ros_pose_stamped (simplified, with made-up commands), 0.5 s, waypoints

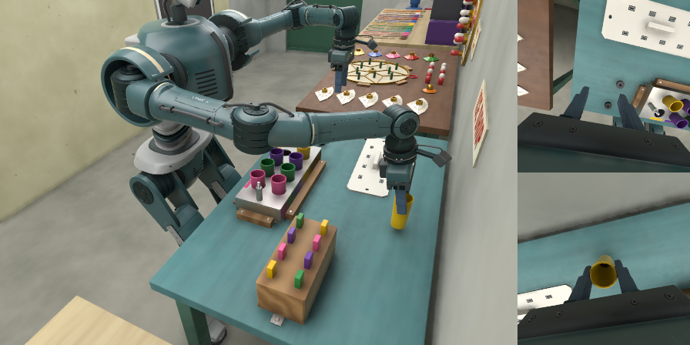R 650 -74 85, 21 0 -98, 0 -100 0, 40. L 385 332 195, 0 1 -100, -1 -100 -1, 53. Base. Camera 645 -785 627, -38 73 -57, 90 43 -5
right_pose: {position: {x: 0.6498, y: -0.0741, z: 0.0855}, orientation: {x: -0.995, y: 0.002, z: -0.104, w: 0.002}}
right_gripper: {position: 0.0398}
left_pose: {position: {x: 0.3848, y: 0.3317, z: 0.1952}, orientation: {x: -1.000, y: 0.006, z: -0.001, w: 0.004}}
left_gripper: {position: 0.0526}
base: {forward: 0.0000, left: 0.0000, turn_left: 0.000}

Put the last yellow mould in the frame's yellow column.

right_pose: {position: {x: 0.4769, y: 0.0035, z: 0.1595}, orientation: {x: -0.995, y: 0.002, z: -0.101, w: 0.003}}
right_gripper: {position: 0.0373}
left_pose: {position: {x: 0.3846, y: 0.3316, z: 0.1954}, orientation: {x: -1.000, y: 0.006, z: -0.001, w: 0.005}}
